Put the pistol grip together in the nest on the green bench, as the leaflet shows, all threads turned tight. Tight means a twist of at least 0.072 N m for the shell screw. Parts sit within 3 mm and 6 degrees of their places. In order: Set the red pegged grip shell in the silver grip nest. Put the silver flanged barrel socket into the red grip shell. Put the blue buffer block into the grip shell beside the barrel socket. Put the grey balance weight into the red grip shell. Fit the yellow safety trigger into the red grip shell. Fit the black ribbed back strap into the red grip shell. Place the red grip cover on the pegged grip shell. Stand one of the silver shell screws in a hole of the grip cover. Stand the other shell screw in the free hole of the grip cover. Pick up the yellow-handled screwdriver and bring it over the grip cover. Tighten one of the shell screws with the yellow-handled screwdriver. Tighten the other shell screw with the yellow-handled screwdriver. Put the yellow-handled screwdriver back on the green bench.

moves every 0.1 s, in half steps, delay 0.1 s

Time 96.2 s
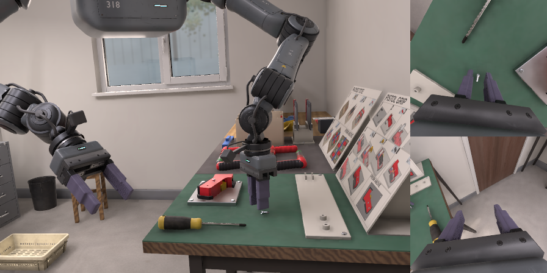C510 R457558401564564457444500417068e344486452 L530585453500600500463500593027e569480506

L498524499500496500500
L500520500500498500500
L500512500
hold
hold
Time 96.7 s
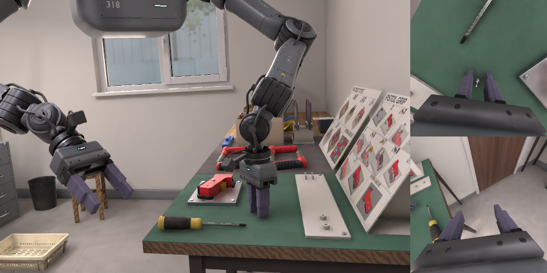C510 R457558401564564457444500417068e344486452 L530590453500600500460500591027e567483505

L500500500500500500480
hold
hold
hold
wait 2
L500496500
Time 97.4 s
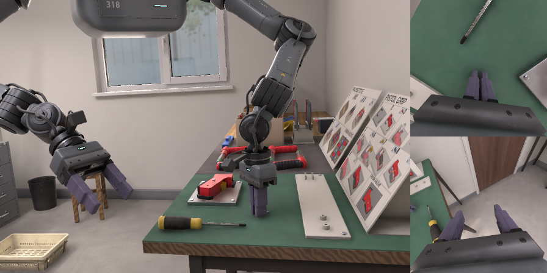C510 R457558401564564457444500417068e343486452 L530590453500600500460500591008e567483505

L500482500
L500462500499498502497
L498434501499496504500
L494414507496490507500
L484426512492482514500
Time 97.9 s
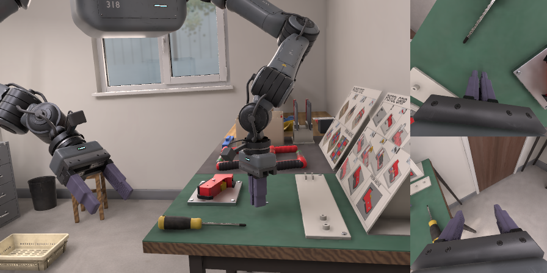C510 R456558401564564457444500417068e343486452 L529582453499600500458500591008e570479507

L478448518490476520500
L473464521489472522500
L473474519487470521500
L474482517483472520500
L476486518483472520500
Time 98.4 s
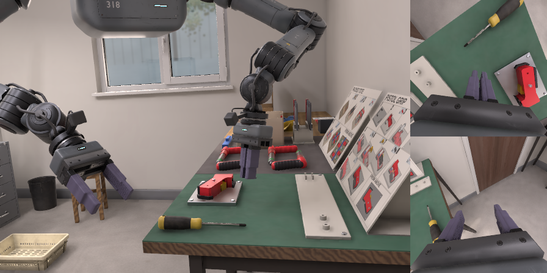C510 R457558401564564457444500417068e343486452 L523567458483598487439500579008e579475521

L478488516482472520500
L476492516480472517500
L476494518481472515500
L478494516479472515500
L481494515477472514500
